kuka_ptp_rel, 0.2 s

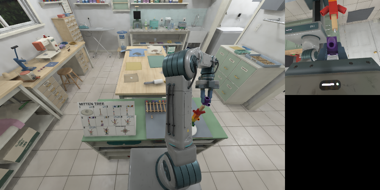R joints -11 37 -57 93 0 99 135, 368 -232 1173, -70 5 -71, -8 -100 1, 26. Torso joints 591. Base. Camera 4 149 1604, 69 -1 -72, -1 -100 0

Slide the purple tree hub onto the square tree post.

PTP_REL {A1 1.79, A2 1.38, A3 0.46, A4 -0.83, A5 0.55, A6 -0.05, A7 -0.95}
GRIP(0.0)
